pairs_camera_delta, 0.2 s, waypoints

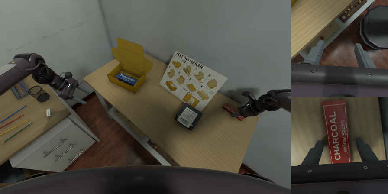R 597 98 784, -7 33 94, 79 -56 26, 69. L -346 1 690, 57 48 67, -1 82 -58, 64. Base. Head 0 54. Camera 719, 0 -58 -82

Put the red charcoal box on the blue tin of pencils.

R: position x=+0 y=+3 z=+4 rotation rx=+0.1 ry=+0.1 rz=-0.1 | L: position x=+0 y=+0 z=+0 | base forward=+0 left=+0 turn_left=+0.0 | head pan=+0.1 tilt=+0.0
